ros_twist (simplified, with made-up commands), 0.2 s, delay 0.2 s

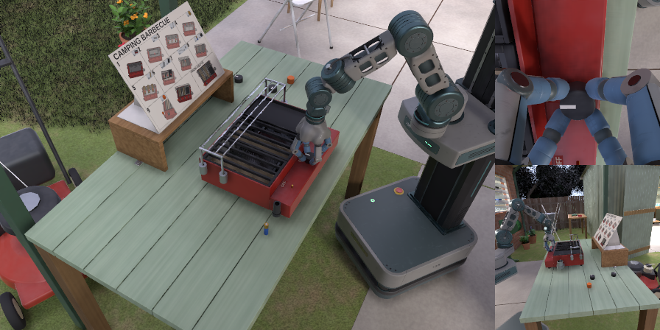R 561 -27 118, 0 0 -100, 15 99 0, 30, tips 0 -25 156, 25 0 157, 0 24 157, -24 0 157. Base. Camera 1158 865 1167, -27 -64 -72, -92 39 -1

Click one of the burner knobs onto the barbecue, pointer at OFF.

twist: {linear: {x: 0.002, y: 0.003, z: -0.006}, angular: {x: 0.00, y: 0.00, z: 0.00}}
gripper: {position: 0.015}
thumb: {thumb_x: 0.000, thumb_y: 0.000, thumb_z: 0.000}
index: {index_x: 0.000, index_y: 0.000, index_z: 0.000}
middle: {middle_x: 0.000, middle_y: 0.000, middle_z: 0.000}
ring: {ring_x: 0.000, ring_y: 0.000, ring_z: 0.000}
cmd_vel: {linear: {x: 0.000, y: 0.000}, angular: {z: 0.00}}
